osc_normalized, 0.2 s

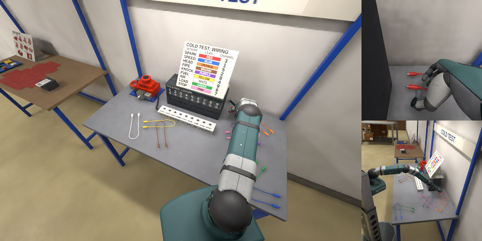R 697 -455 48, 47 17 -87, 30 -95 -2, 17, tips 17 25 106, 17 69 108, 6 43 74. Base. Head -15 49. Camera 16 153 856, 64 -17 -75, -26 -97 0

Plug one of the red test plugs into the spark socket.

[0.003, 0.000, -0.054, 0.000, 0.000, 0.000, 0.65, 0.000, 0.000, 0.000, 0.000, 0.000, 0.000, 0.000, 0.000, 0.000, 0.000, 0.000, 0.000, 0.000, 0.000]
